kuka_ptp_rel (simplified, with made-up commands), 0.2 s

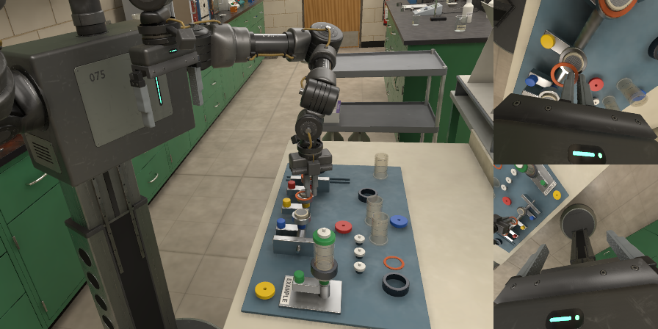R joints 136 9 -85 124 -69 43 -145, 314 -32 496, 0 0 -100, 0 -100 0, 110. L joints 80 60 -108 126 -71 -20 108, 357 368 117, 0 0 -100, 71 71 0, 8. Torso joints 842. Camera 873 -485 738, -58 67 -46, 78 62 -9

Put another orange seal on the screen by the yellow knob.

R: PTP_REL {A1 0.08, A2 -0.12, A3 0.12, A4 0.03, A5 0.04, A6 0.04, A7 0.22}
L: PTP_REL {A1 -0.04, A2 0.22, A3 0.00, A4 0.13, A5 0.09, A6 -0.10, A7 -0.13}
L: GRIP(0.5)
